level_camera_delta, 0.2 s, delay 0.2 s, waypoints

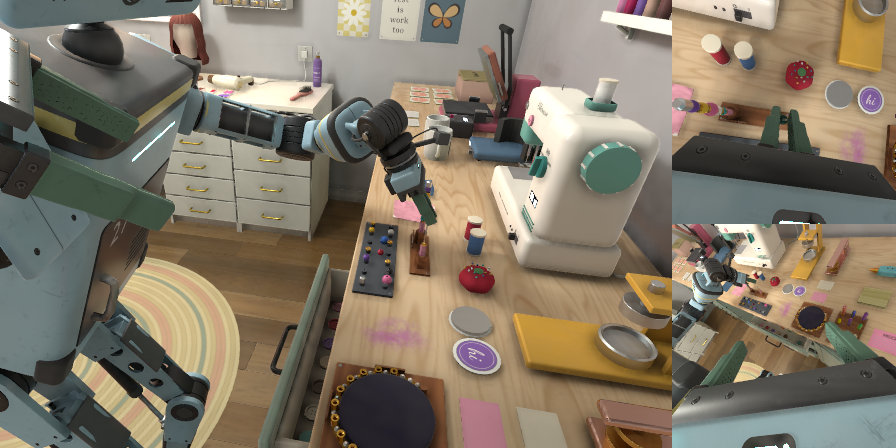R -140 119 281, 61 62 48, 50 17 -85, 110. L 205 399 732, 53 84 -10, -20 1 -98, 12. Base. Camera 529, 2 50 86, 100 -4 0

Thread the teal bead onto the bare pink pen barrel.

R499500500500500500500 L500542500500500500496 B500499500
